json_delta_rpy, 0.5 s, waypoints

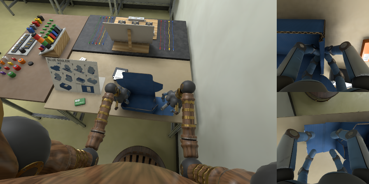R 531 -146 118, 1 21 -98, 71 69 15, 75, tips 0 -47 179, 47 0 179, 0 47 179, -47 0 179. L 581 201 38, 28 -18 -94, -64 70 -33, 9, tips 0 17 171, 15 -2 165, 3 -12 171, -14 3 171. Base. Camera 100 11 1020, 49 8 -87, 16 -99 0

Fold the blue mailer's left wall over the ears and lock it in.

{"right": {"position": {"x": 14.6, "y": -0.5, "z": -34.4}, "thumb": {"thumb_x": 0.0, "thumb_y": -1.7, "thumb_z": 0.1}, "index": {"index_x": -0.2, "index_y": -0.1, "index_z": 0.0}, "middle": {"middle_x": 0.8, "middle_y": -0.1, "middle_z": -0.1}, "ring": {"ring_x": -0.3, "ring_y": 0.0, "ring_z": -0.1}}, "left": {"position": {"x": -0.3, "y": 0.4, "z": -1.9}, "rotation": {"roll": 7.1, "pitch": 0.2, "yaw": -0.1}, "grip": 0.00, "thumb": {"thumb_x": 4.0, "thumb_y": -4.1, "thumb_z": -2.3}, "index": {"index_x": -22.8, "index_y": 4.1, "index_z": -21.8}, "middle": {"middle_x": -18.4, "middle_y": 16.1, "middle_z": -10.1}, "ring": {"ring_x": 21.5, "ring_y": -21.6, "ring_z": -17.6}}}
